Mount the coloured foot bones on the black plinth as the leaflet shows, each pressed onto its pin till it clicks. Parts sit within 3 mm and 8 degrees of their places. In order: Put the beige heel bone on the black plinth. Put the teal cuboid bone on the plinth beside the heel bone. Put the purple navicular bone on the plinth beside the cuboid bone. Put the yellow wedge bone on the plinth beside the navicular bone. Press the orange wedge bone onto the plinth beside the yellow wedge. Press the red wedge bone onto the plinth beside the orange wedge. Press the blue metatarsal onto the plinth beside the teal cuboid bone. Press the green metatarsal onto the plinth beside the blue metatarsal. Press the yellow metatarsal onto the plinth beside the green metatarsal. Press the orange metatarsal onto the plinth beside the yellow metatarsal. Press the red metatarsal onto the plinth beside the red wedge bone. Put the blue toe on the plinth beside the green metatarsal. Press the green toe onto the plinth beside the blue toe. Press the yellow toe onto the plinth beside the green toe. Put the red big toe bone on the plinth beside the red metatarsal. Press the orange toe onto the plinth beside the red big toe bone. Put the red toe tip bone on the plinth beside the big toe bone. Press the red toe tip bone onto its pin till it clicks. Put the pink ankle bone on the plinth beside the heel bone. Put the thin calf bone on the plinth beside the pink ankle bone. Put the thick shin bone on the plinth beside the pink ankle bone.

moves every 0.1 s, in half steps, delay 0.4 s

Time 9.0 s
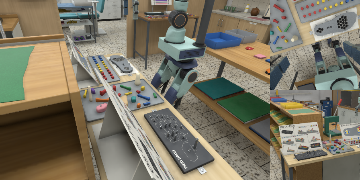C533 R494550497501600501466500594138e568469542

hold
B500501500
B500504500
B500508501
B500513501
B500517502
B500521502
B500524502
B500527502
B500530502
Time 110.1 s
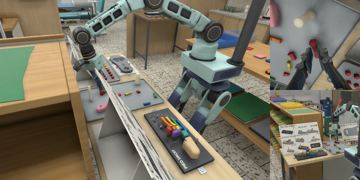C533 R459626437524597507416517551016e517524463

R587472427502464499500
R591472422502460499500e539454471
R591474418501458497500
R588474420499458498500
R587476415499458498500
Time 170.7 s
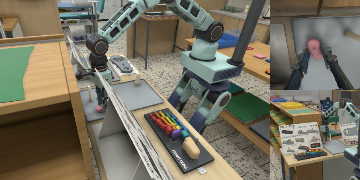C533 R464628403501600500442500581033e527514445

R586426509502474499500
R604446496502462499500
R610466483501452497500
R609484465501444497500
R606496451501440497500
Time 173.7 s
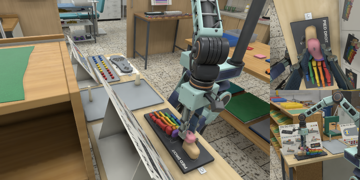C533 R544611348500600500413500451033e555501425

R500520500
R500524500
R500526500
R500522500
R500510500
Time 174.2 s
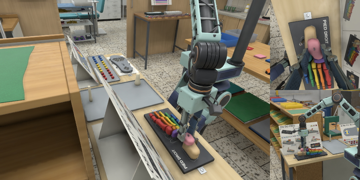C533 R544614348500600500413500451033e554502424

R500498500
R500494500
hold
hold
R500500500
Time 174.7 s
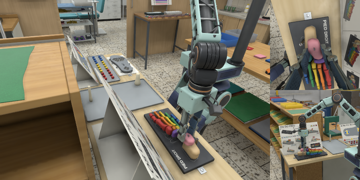C533 R544615348500600500413500451033e554502424

hold
hold
hold
R500500500500500500510
R500500500500500500506
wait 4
R501492502
R499470503502500499500
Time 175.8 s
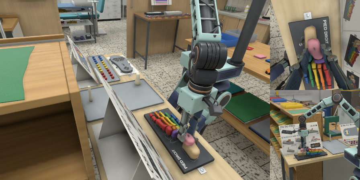C533 R544615348500600500413500451033e555502424

R488454516
R466454545
R447462572500502500486
R435470583500504500500
R429478585500506500500
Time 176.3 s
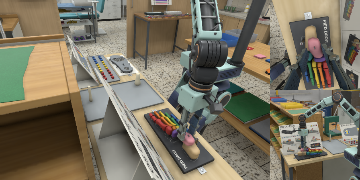C533 R544612349500600501413500451039e555501425

R423484583502506499500
R420486581502504499500
R415488577502504499500
R411490574502506499500
R409494571501506502500
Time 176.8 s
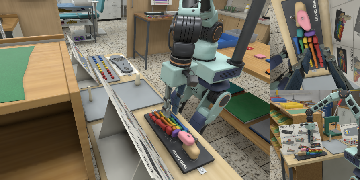C533 R530602367500600500412500453025e554491441

R407496567501504502500
R405496564500504500500
R401498561500504500500
R401500557501504502500
R400502555
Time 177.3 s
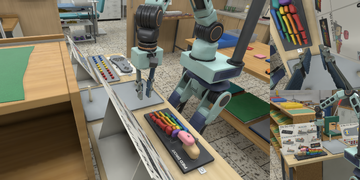C533 R507599387500600500409500458025e549489453

R399504553500504500500
R397506550
R394510549501502502500
R401516545
R407520539
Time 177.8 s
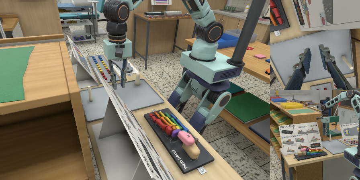C533 R480598404500600500408501460025e539495460

R426524531
R453526518
R475522509
R492510502
R497502499
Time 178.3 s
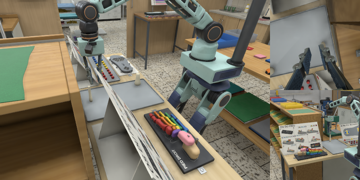C533 R453602417501600500408501462025e525511461

hold
hold
hold
R502512499
R503524501
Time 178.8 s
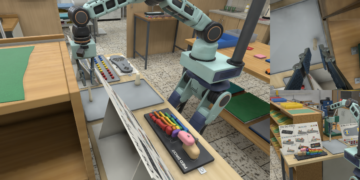C533 R446606420501600500408501462025e521517461

R501532502
R498530501
R500524500
R500518500
R500510500
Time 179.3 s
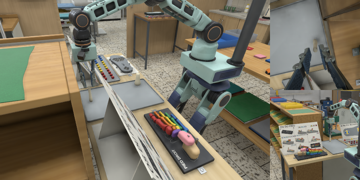C533 R446609420500600501408501462025e521518461

R500504500
R500502500
R500500500500500500475
hold
hold
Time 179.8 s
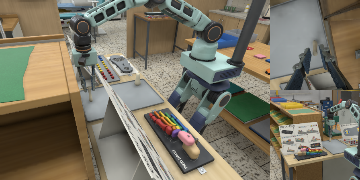C533 R446615420500600500408501462025e520520461

hold
hold
hold
hold
hold
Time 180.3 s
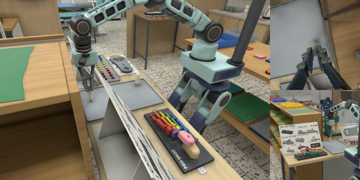C533 R446615420500600501408501462012e520520461

R500478500
R508456498
R543446487
R582452474e545424514
R604458461
R610466455
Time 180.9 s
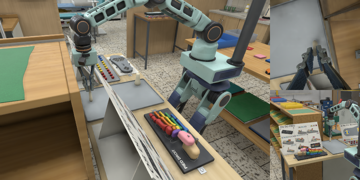C533 R446613420500600500408501462011e520519461

R610472451
R612474445
R609476440
R607476437
R603478434
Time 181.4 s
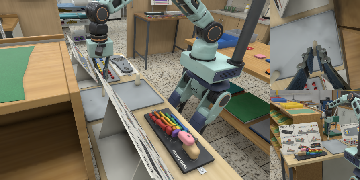C533 R467601412499600500408499462011e532500462

R602480432
R602482428501500497500
R601482426
R595486425
R596488422
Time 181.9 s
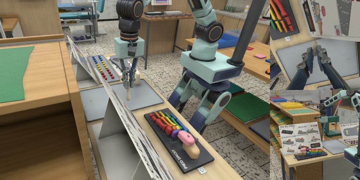C533 R496594395499600501408500462011e547488457

R597490419
R597494419
R594502418
R589508419
R582518425
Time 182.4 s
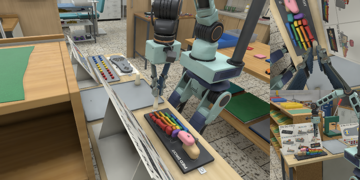C533 R523590375500600501407501462011e556486448

R570524437
R547528457
R524528477
R507518492
R502506499
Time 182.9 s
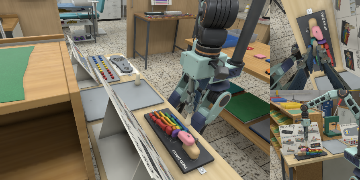C533 R548591353500600502407501462011e561491433

hold
hold
R500504500
R500510500
R501514502
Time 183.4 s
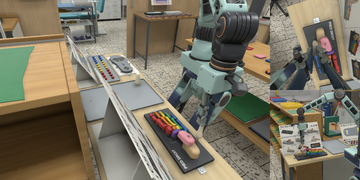C533 R554597347500600501408501462011e562494427

R501514502
R500516500
R500516500
R500518500
R498524501
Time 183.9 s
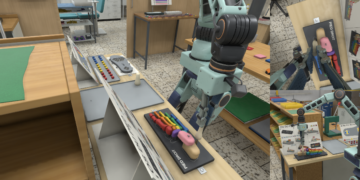C533 R554598347500600501408501462011e562494427

R498524501
R500522500
R500510500
R500496500
R500494500
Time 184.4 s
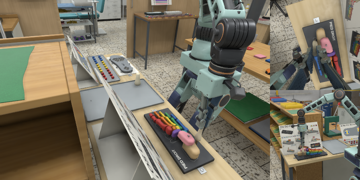C533 R554600347500600500408500462011e562495427

hold
hold
R501500502
hold
hold
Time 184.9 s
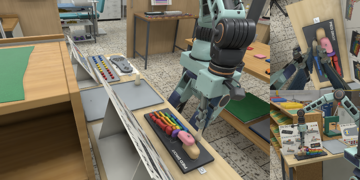C533 R554600347500600501408501462011e562495427

hold
R500500500500500500510
R500500500500500500504
hold
hold
R500490500500500500522
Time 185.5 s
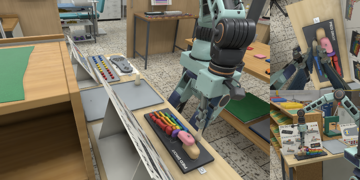C533 R554600347500600501407500462011e562495427

R500468500
R498444504
R495422515
R485420534502504499500
R469440566500510500500
R459474593500514500500
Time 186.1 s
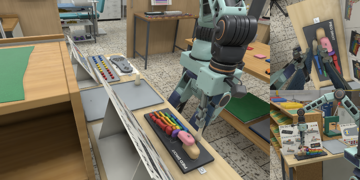C533 R554597347500600501408500462021e563494428

R455494607502518499500
R455506607502518499500
R456516604502518499500
R456522604502520499500
R457528606502520499500
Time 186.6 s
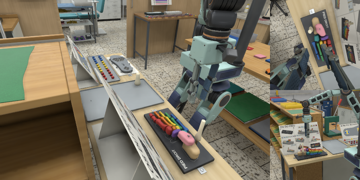C533 R548581361500600500405500468037e566483442

R458530603501518502500
R458530603501518502500
R459530602502518499500
R459534605502518499500
R457532601503518501500
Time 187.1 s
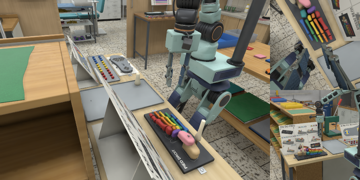C533 R537585389501600500401501486037e573476459

R458532603503518501500
R459530602500518500500
R458530603500516500500
R456530604501516502500
R455532602503514501500
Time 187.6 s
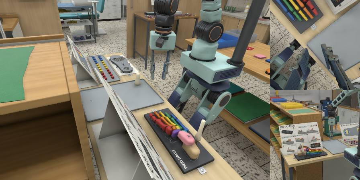C533 R525594418501600500400501503037e576473467

R457530598503512501500
R460530590501512502500
R467528572501510502500
R480526546
R488520523
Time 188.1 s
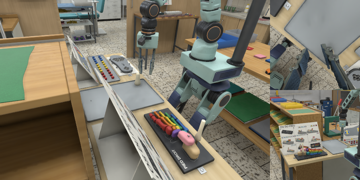C533 R514603445501600500402501518037e573474473

R496510509
hold
R500500500
hold
R500508500
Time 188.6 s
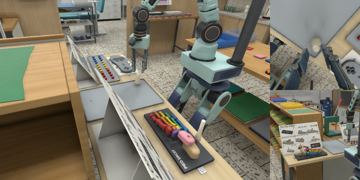C533 R507610462501600500403501524037e565476477

R499524498
R499536498
R499532498
R502522499
R500510500
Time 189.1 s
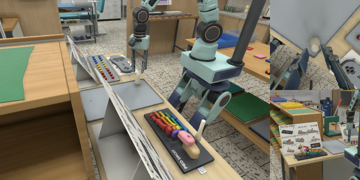C533 R507611462501600500403501524037e564476477

R501504502
hold
R500500500
R499500498500500500463
hold
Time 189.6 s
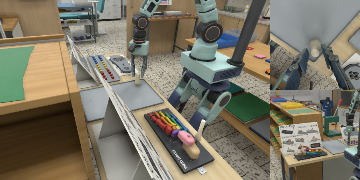C533 R507618462501600500403501524037e559479476

R500500500
hold
hold
hold
hold
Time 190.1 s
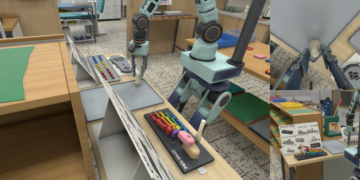C533 R507618462501600500403501524026e559479476

hold
R504488484500504500500
R511476464500506500500
R523472431500512500500
R530474407500518500500
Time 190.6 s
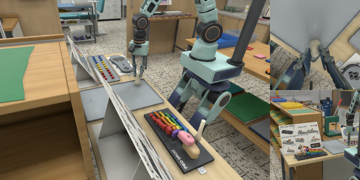C533 R507618462501600500403501524023e559479476

R532474392502522499500
R535472388500524500500
R538472386499526498500
R538472386497528499500
R540472385497528499500
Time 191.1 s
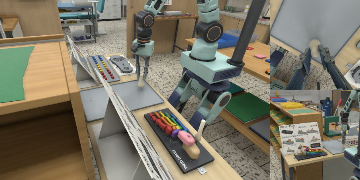C533 R512612446500600501406500535023e564477471

R541472387500528500500
R539472388500530500500
R538472386497530499500
R537472389497530499500
R541472387499530498500
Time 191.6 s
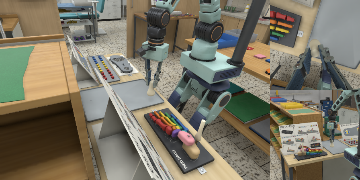C533 R522604415500600501418500557023e569476461

R542476384500530500500
R539480388498528501500
R539484388497526499500
R540488385497526499500
R537496391498522501500
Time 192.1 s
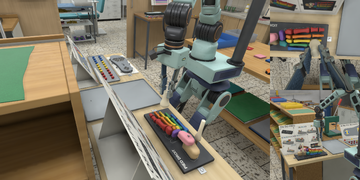C533 R532596383501600502438499578023e569480448

R531502406498518501500
R522508434497512499500
R512512461497508499500
R504508484
R501504495
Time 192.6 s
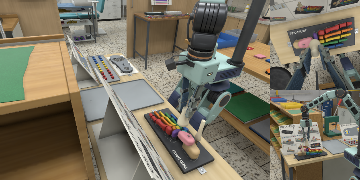C533 R542594353500600502457498590023e569489430

R500500500
hold
hold
R501504502501500502500
R501508502
R501512502
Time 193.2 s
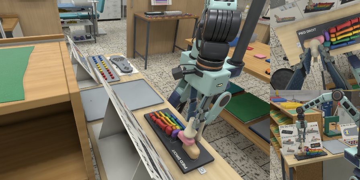C533 R545596346501600501462499593023e570494423

R499514503
R498516501
R498516501
R500518500e492508498
R500524500
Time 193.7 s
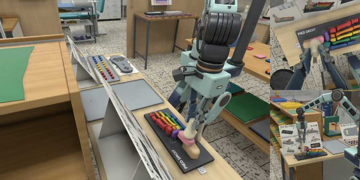C533 R545598346500600501462499593023e570494423

R500526500
R498522501
R500510500
R500496500
R500494500
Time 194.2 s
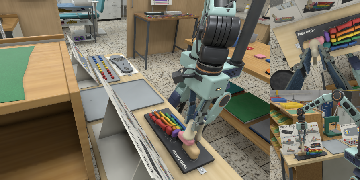C533 R545599346500600501462499593023e569495423

hold
hold
R500498500500500500500
hold
hold
hold
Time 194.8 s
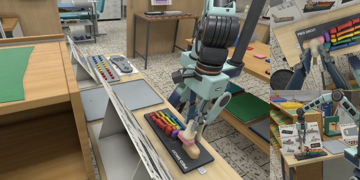C533 R545599346500600501462499593023e569495423

R500500500
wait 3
R500500500500500500510
R500500500500500500505
hold
hold
R501494502500500500540
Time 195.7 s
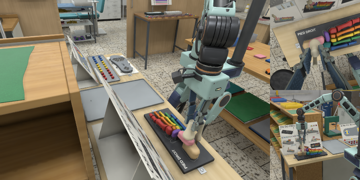C533 R545599346500600501462499593023e569495423

R501474502500500500540
R507450505500500500540
R528430521500500500540
R551420537500500500540
R556422542501500502540
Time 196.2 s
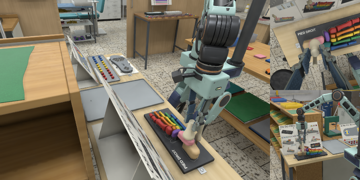C533 R545598346500600501462499593030e569495423

R551432537503500501540
R536456526502500499540
R521480516502500499535
R509494508
hold
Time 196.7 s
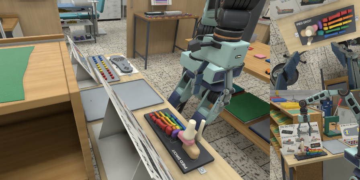C533 R555578353499600500462499593096e576485433

hold
hold
hold
hold
hold
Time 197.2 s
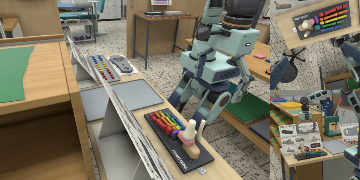C533 R559574357499600501462499593138e580481438

hold
hold
hold
hold
hold
